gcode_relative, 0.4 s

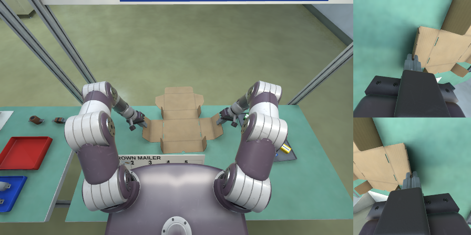R 481 -278 64, -1 38 -93, 5 -93 -38, 5. L 461 207 63, 1 -38 -92, 5 -92 38, 4. Base. Head 0 58. Camera 13 0 884, 53 0 -85, 0 -100 0

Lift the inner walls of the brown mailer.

T1 G91 G1 X-1.0 Y19.6 Z43.0 A-6.1 B-0.4 C0.3 S0.0
T2 G91 G1 X0.6 Y-19.4 Z42.0 A6.4 B0.4 C0.0 S0.0
